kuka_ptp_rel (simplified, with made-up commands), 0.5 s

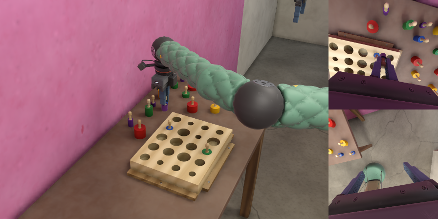R joints 106 59 -83 119 -73 103 -126, 635 -276 317, 0 0 -100, 14 -99 0, 110. L joints 112 51 -117 87 104 -81 39, 866 419 157, 0 0 -100, 14 -99 0, 13. Torso joints 525. Camera 158 1380 942, 49 -66 -57, -81 -59 -1

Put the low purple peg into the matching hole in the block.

R: PTP_REL {A1 -0.10, A2 -0.04, A3 -0.06, A4 -0.09, A5 -0.09, A6 -0.06, A7 -0.08}
L: PTP_REL {A1 3.54, A2 10.03, A3 -1.52, A4 17.09, A5 -3.90, A6 -0.25, A7 7.61}
L: GRIP(0.0)
